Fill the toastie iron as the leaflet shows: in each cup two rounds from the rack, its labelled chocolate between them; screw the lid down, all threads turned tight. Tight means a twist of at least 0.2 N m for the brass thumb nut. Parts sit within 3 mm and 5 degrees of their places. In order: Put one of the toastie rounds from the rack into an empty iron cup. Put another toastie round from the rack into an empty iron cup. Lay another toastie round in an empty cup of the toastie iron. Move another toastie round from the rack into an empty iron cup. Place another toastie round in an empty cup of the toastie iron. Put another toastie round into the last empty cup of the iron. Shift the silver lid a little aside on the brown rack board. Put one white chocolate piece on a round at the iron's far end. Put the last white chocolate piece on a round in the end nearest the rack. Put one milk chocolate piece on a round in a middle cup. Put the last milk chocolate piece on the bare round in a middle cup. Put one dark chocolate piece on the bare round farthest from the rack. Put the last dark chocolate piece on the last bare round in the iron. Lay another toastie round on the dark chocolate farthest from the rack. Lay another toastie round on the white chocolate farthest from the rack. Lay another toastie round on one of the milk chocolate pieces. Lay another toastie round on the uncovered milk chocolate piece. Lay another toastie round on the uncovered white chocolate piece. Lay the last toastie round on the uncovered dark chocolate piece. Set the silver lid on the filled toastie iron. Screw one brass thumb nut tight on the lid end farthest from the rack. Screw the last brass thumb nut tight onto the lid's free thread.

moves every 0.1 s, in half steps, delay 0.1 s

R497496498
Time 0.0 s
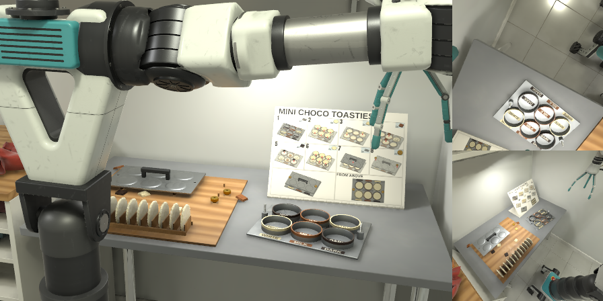C519 R594574495500600500403500523175t500404700i583548700m417548700e575512405

R497496498500512500500t500506500i495497500m505497500
R497496498500532500500t500512500i490494500m510494500
R496498499500550500500t500512500i490494500m510494500
R496498499500558500500t500511500i491495500m509495500
R496498499500560500500t500511500i490495500m510495500
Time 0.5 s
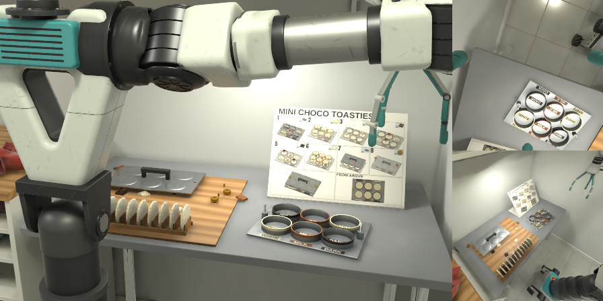C519 R594574494500600500409500542154t500417700i572542700m428542700e575512405

R498496499500560500500t500511500i490495500m510495500
R498496499500560500500t500511500i491495500m509495500
R497496498500560500500t500511500i491494500m509494500
R497498498500560500500t500511500i491494500m509494500
R497498498500560500500t500511500i490494500m510494500
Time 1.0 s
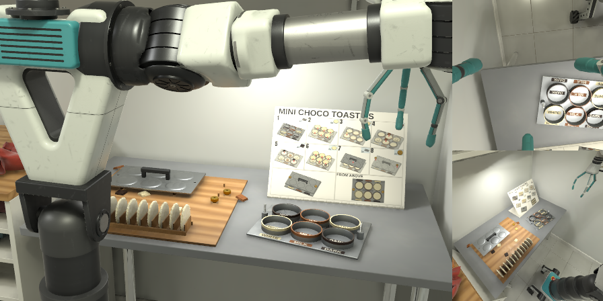C519 R594574494500600500441500581115t500437700i556532700m444532700e575511405

R497496500500560500500t500511500i490494500m510495500
R497496500501560498500t500511500i490494500m510494500
R496496499501560498500t500511500i490494500m510494500
R497498498500560500500t500512500i490494500m510494500e500504497
R497498498500560500500t500512500i490494500m510494500
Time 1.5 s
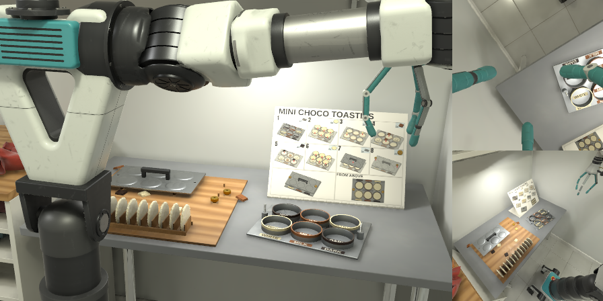C519 R594574494500600500482500598079t500455700i540523700m460523700e575511405

R498498499500560500500t500512500i489494500m511494500
R497496500500560500500t500512500i489494500m511494500
R496496499500560500500t500513500i489494500m511494500
R496496499500560500500t500513500i489494500m511494500
R497498498500560500500t500511500i489494500m511494500
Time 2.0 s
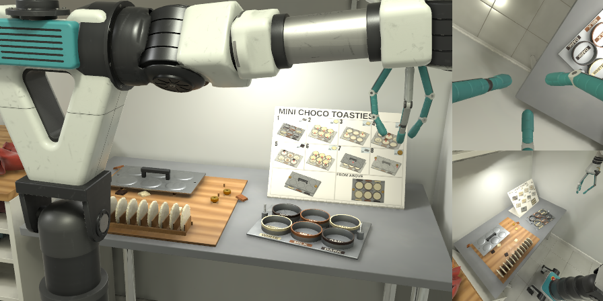C519 R594574495500600500528500596039t500476700i523513700m477514700e575511405

R497498498500560500500t500506500i495497500m505497500
R497498498500560500500t500503500i495497500m505497500
R497496498500560500500t500505498i494497498m506496498
R498496499500560500500t500510497i487493496m512493496
R497496500500560500500t500499500i500499500m500499500
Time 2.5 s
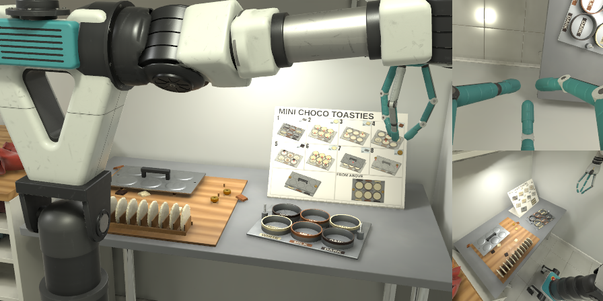C519 R594574494500600500567500574013t500487698i511507698m489507698e575510405

R496498499500560500500i504502502m496502502
R496498499500560500500
R497496498500560500500e500502497
R497496498501548498500
R497498498501528498500
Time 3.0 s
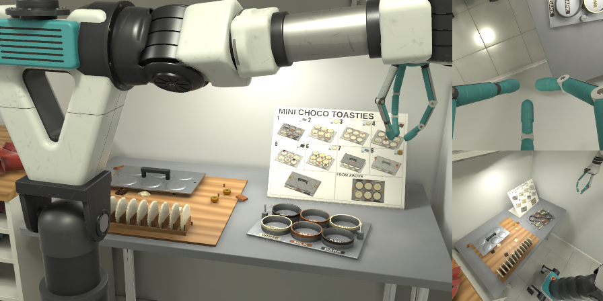C519 R594574495500600500592500538021t500483699i515509700m485508700e575510405

hold
hold
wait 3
R496494499
R494494498
R494494498
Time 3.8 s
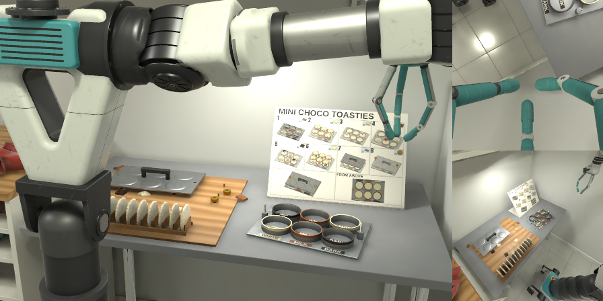C519 R594574494500600500594500534021t500483699i515509700m485508700e575510404

hold
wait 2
R497496498
Re500508500
Re500518503
R496496499e502528504
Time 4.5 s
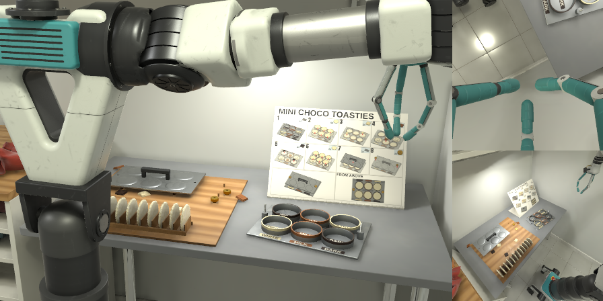C519 R594574494500600500594500534021t500483699i515509700m485508700e575511404

R497494500e502534507
Re502540507
Re503546510
R497496498e503550510
Re504554511
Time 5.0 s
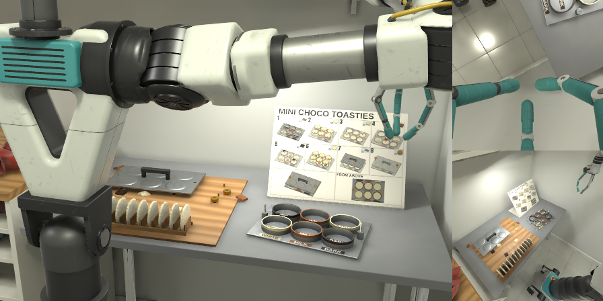C519 R594573494500600500594500534021t500483699i515509700m485508700e575520406

Re503550512
Re505552514
Re504548515
R497498500e505544514
Re503534512
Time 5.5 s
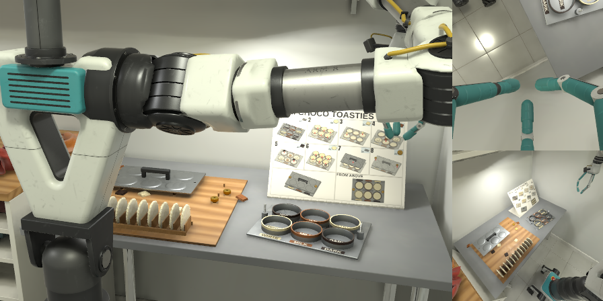C519 R594574494500600500594500534021t500483699i515509700m485508700e576531409

R497498498
hold
R497498498
hold
hold
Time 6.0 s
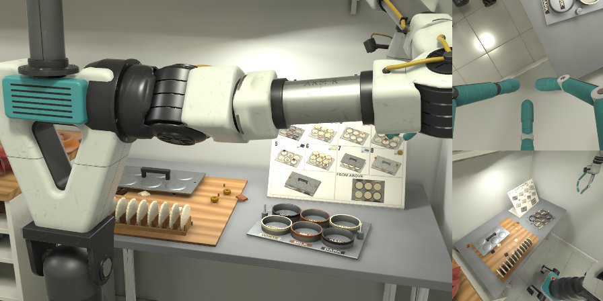C519 R594574494500600500594500534021t500483699i515509700m485508700e577533410

hold
R500498497 B500501501
R503498492500502500500 B500503502
R508496486 B501505503
R511496481e494496485 B502506504
R517496478500502500500 B502508505
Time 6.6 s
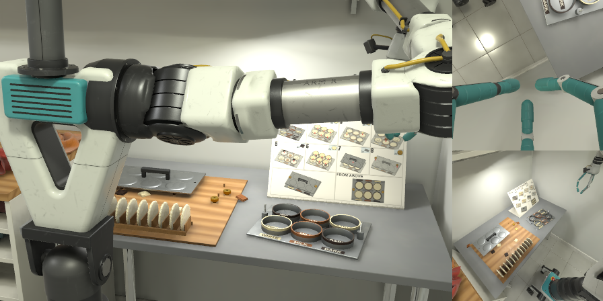C519 R594574494500600500594500534021t500483699i515509700m485508700e575533410

R522498474 B502509507
R525496469500504500500 B502511508
R529496464500504500500 B502512508
R533496462498506499500 B502513509
R537496457 B502514510
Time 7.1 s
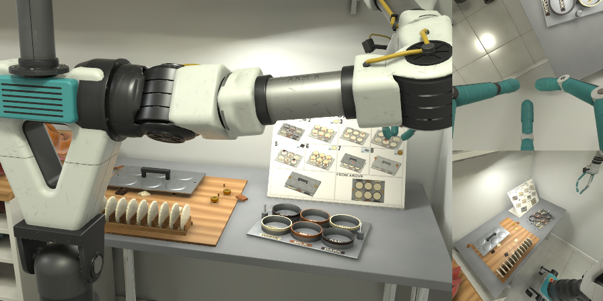C519 R593574495499600500594501534021t500483699i515509700m485508700e569531411

R539498457500504500500 B503515510
R542498454500506500500 B503515510
R543496452 B503515511
R544498451501506498500 B503516511
R543496452501506498500 B503516511
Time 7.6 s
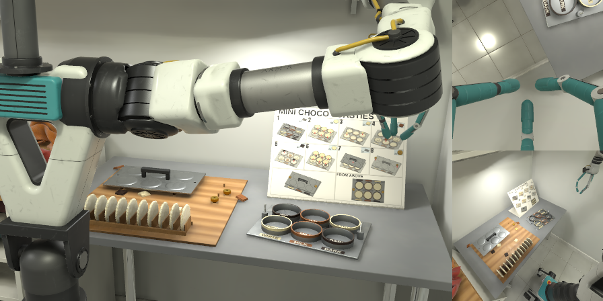C519 R593574495499600500594501534021t500483699i515509700m485508700e560527413

R540496453 B503516511
R540496453498506499500 B503515511
R541498455 B503515510
R539498457500506500500 B502514509
R535498459e497504490 B502513509
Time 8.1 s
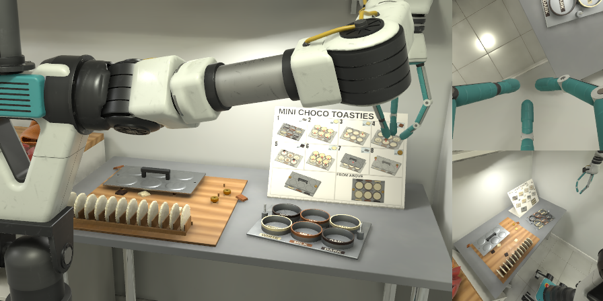C519 R593574496500600500594500534021t500483699i515509700m485508700e549524417

R530496463501504498500 B502511508
R528498469 B502510507
R526498472498504499500 B502509506
R521498475 B502508506
R514496481500502500500 B501506504
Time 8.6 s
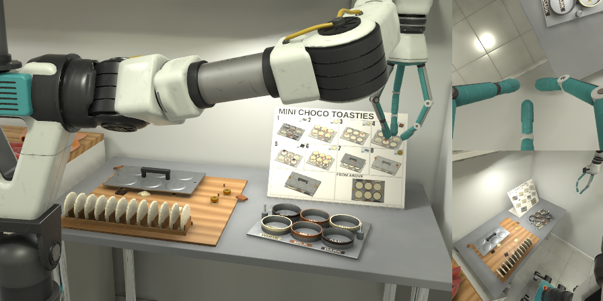C519 R593574495500600500594500534021t500483699i515509700m485508700e543524420

R511498486 B501504503
hold
hold
hold
hold
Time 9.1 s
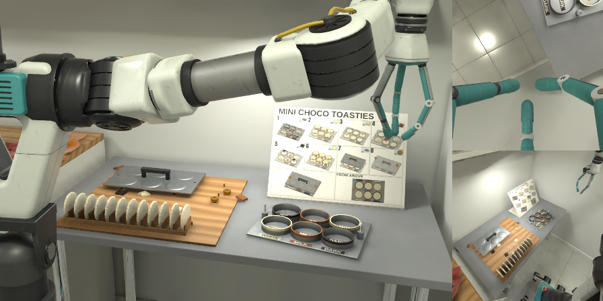C519 R593574495500600500594500534021t500483699i515509700m485508700e542524421

R497496498
hold
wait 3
R496498502
R494504508500498500500
R490514520500496503500
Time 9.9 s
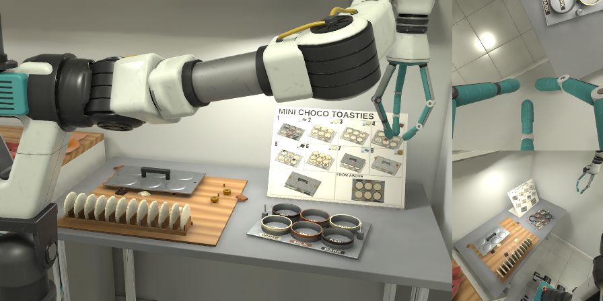C519 R594574495500600500594500534021t500483699i515509700m485508700e542524421

R485524534499494504500
R476536549501492506500e521528535
R468544563501490506500e525536543
R459554579501488508500e526540552
R449562592501486508500e530542564
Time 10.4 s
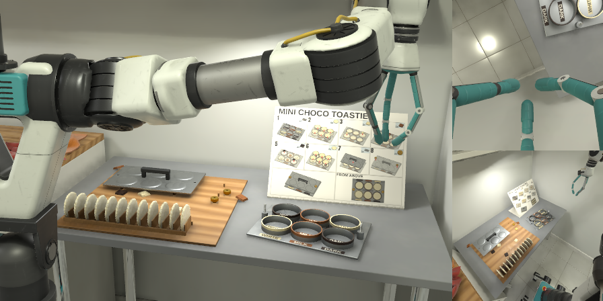C519 R589581505496600500592504540021t500483699i515509700m485508700e546529428

R438568604500482510500e530548574
R424572616502480511500e528548583
R410574625502478511500e525550591
R394574633502476511500e521552600
R376572637502472511500
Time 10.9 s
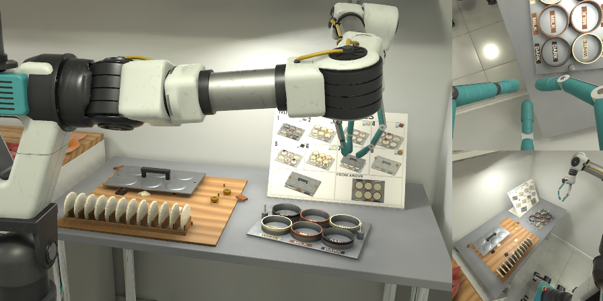C519 R574597529488599499585511552021t500483699i515509700m485508700e552540446

R359570640502470511500
R342566636502468511500e504552622
R326560635503466510500e494544630
R310552628504464508500
R297546619504464508500
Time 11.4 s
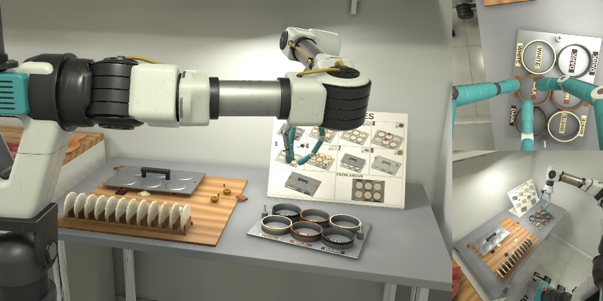C519 R542612560481598496569517571021t500483699i515509700m485508700e552551474

R287538606505462506500e462534641
R281530594504460505500e453526637
R277520579506458502500e443514637
R276514563506458499500e434510633
R278508547507458498500e426504627
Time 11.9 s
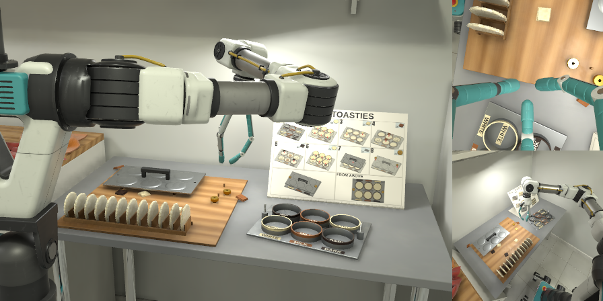C519 R495620582479598492544517588021t500483699i515509700m485508700e541556505

R282502532507458498500e418500621
R291498517508460496500e411496613
R299496503509460494500e409488602
R308496490509462494500e405484594
R321498479509462494500e405480584
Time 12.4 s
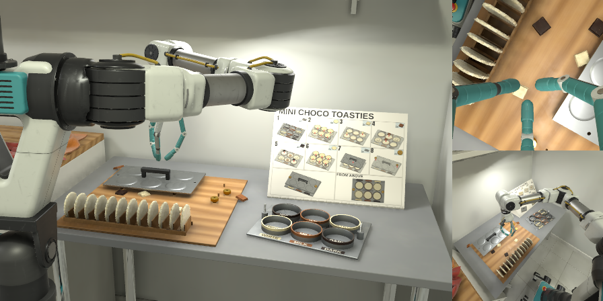C519 R454621588485598491518512598021t500483699i515509700m485508700e526555527

R334498472509464494500e405480574
R349498465509466494500e408478564
R364500459508468493500e412478554
R381500456508472493500e419478545
R395502457508474493500e425480537
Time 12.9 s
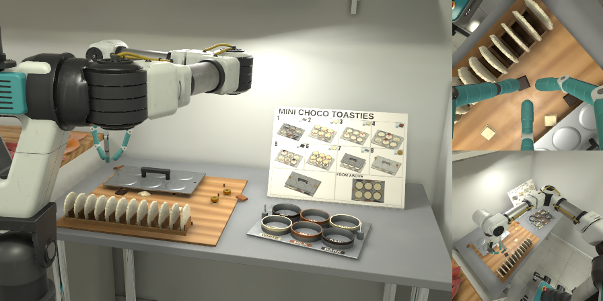C519 R416621582493600494489505599021t500483699i515509700m485508700e501549546

R410502460508478493500e433482530
R424502461506480495500e437484525
R439504465506484495500e449486519
R451500471505486496500e460488513
R462502477504490498500e471494509
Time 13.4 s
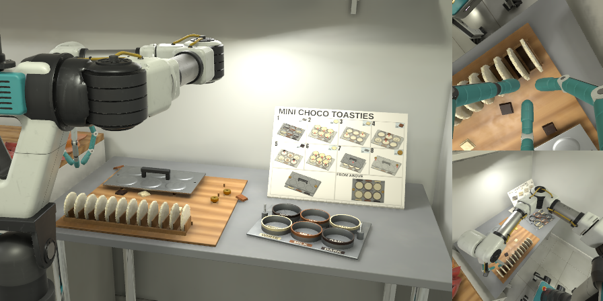C519 R400622575499600498475501597021t500483699i515509700m485508700e489546551

R475500484501492498500e481496506
hold
hold
hold
R497500498
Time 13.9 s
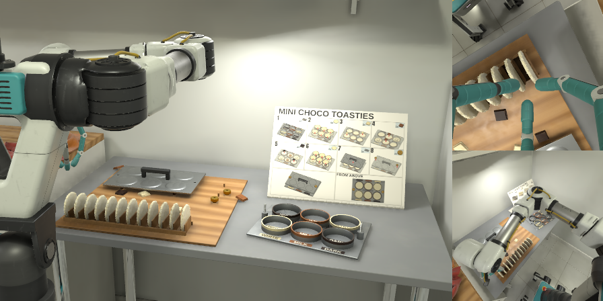C519 R395623572500600500470500595021t500483699i515509700m485508700e484544552

R498514499
R498534499
R500554500
R500564500502498501500
R500560500
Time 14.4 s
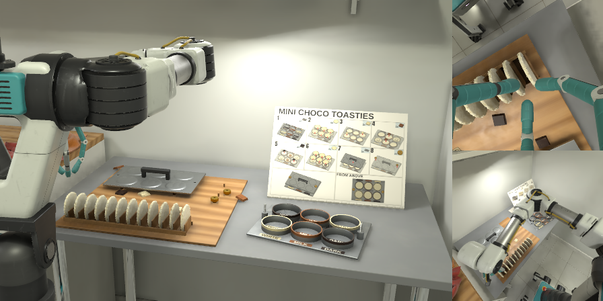C519 R395631572500600500469500595021t500483699i515509700m485508700e484549552

R501548498
R500528497
hold
R498502499
hold
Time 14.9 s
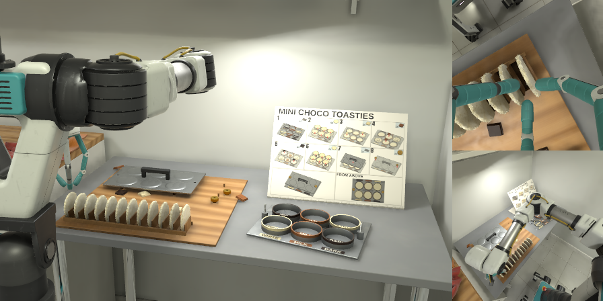C519 R396637572499600500469500595021t500483699i515509700m485508700e485553552

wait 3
R498498499
hold
hold
R498518499
R498536499
R500548497
R500544497e496520499
R500530497
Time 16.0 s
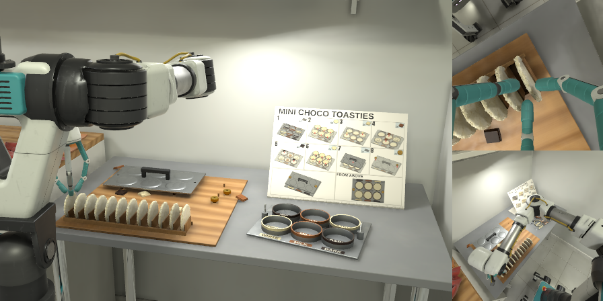C519 R396644572500600500469500595021t500483699i515509700m485508700e484557552

R497514498
hold
Rt500502500i497498500m503498500
Rt500505500i495497500m505497500
hold
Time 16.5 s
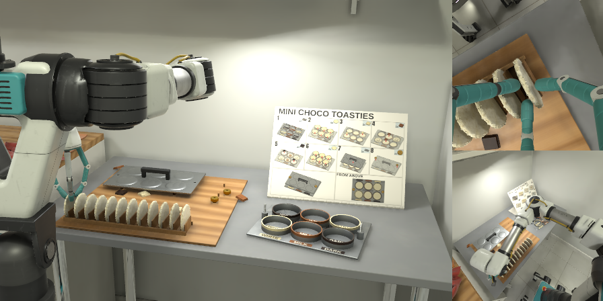C519 R396646572499600500469500595016t500485699i513507700m487507700e484558552

Rt500505500i495497499m505497499
Rt500505500i495497500m505497500
Rt500505500i499500500m505498500
Rt500499500m505498500
Rt500498500m506498499
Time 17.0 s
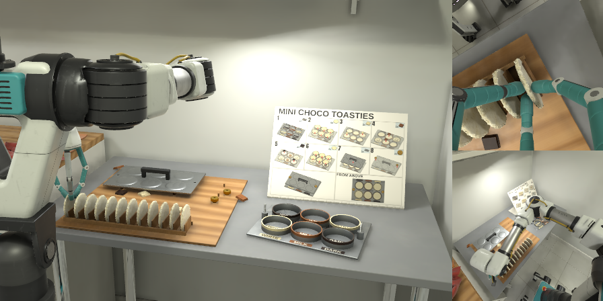C519 R396646572499600500469500595006t500491700i510506700m493503700e484558552

Rt500504498i492495497m506497497
Rt500508498i489494496m507497496
hold
hold
Rt500504499
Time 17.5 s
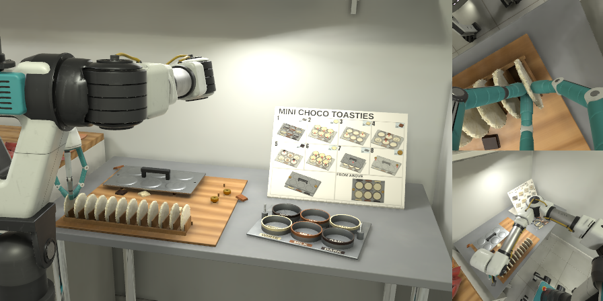C519 R396646572499600500469500595002t500493699i509505700m495502699e484558552

Rm507497498
Ri491494497
hold
hold
R498478499
R500456497
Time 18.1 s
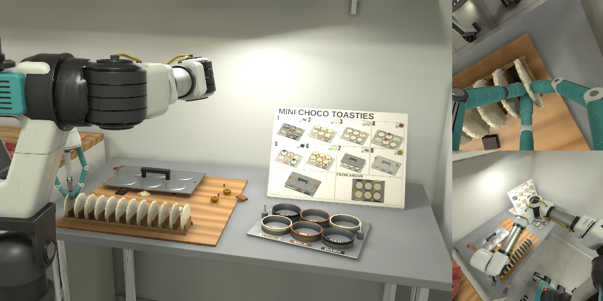C519 R396646572499600500469500595002t500493699i509505700m495501699e484557552

R501422498498498499500
R508400496498496499500
R532392494498484496500
R560400490495472494500
R591428485492456494500
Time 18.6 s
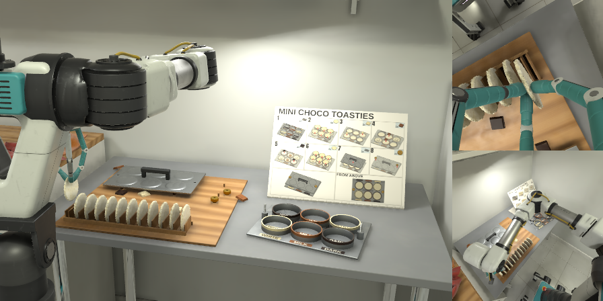C519 R399628572500600500464500593002t500493699i509505700m495501699e489547551

R610458482489446492500e583470465
R624484480489440492500i491495496m506498497e588482458
R627492480490438490500
R628498478488438489500
R627498477488438489500
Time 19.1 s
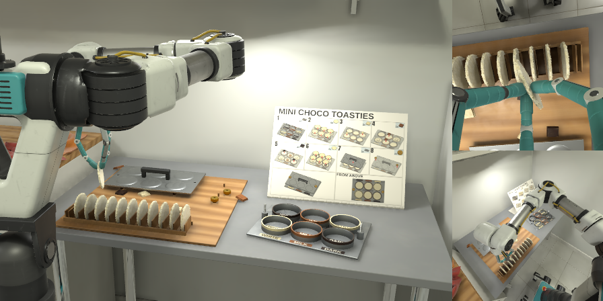C519 R425621568507600494430509570002t500493699i509505700m495502699e508542541

R625500479487438490500
R625500479486438492500e577500440
R627502480484438491500e574498438
R627504480482438491500e570496435
R627508480480440490500
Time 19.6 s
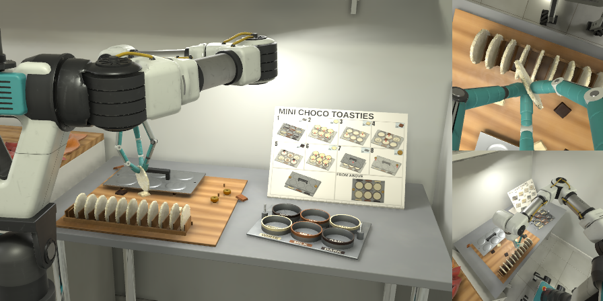C519 R451622564516598490408518534002t500493699i509505700m495502699e522542531

R625508479477440491500
R625510479474440491500
R625512479474440491500
R626512481474442491500t500505498m506499498
R625512479474442491500e544506438
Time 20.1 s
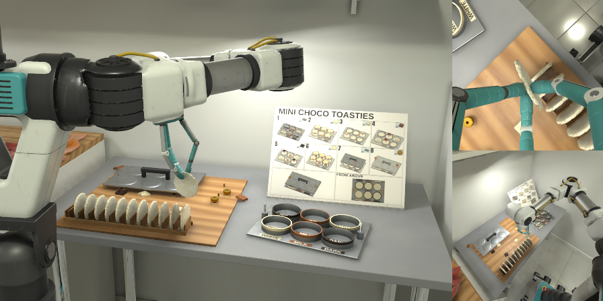C519 R480624559527595484404525487002t500493699i509505700m495502699e534544517

R624512480472442491500e538504441
R625512479470442493500e533506442
R625514479468442493500
R625514479468444493500
R625516479465446494500
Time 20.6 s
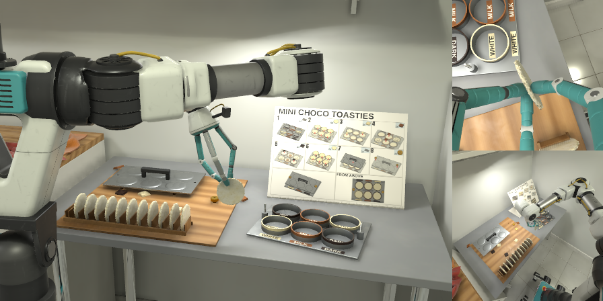C519 R512627554541588478423520439002t500493699i509505700m495502699e543546502

R624518480462448494500
R624518480458448496500
R624518480458450496500
R625518479456450495500
R625520479456450495500e513508470
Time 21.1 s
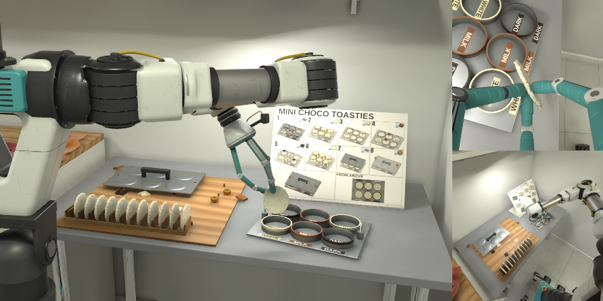C519 R540631549553580471453499412002t500493699i509505700m495502699e547548493

R624522480456450495500e510506473
R621524481455452494500e507508480
R610536482454458488500
R593552482457464481500
R561556488467474478500
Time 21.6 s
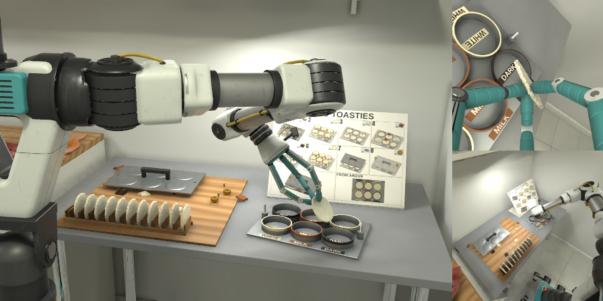C519 R568637544567566466484468407002t500493699i509505700m495502699e548551491

R532552494478484479500
R510532497
R500514497496498492500
hold
hold
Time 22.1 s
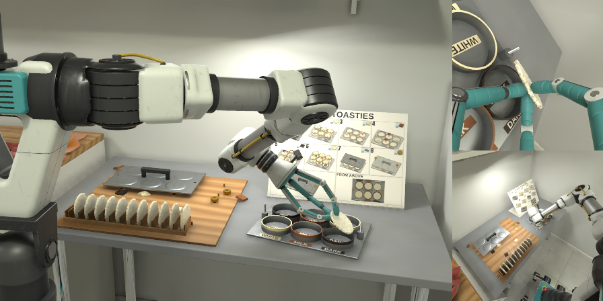C519 R575645543577553465488457410002t500493699i509505700m495502699e546555497

hold
R494510501502500501500
R493522502
R493530502
R494532501
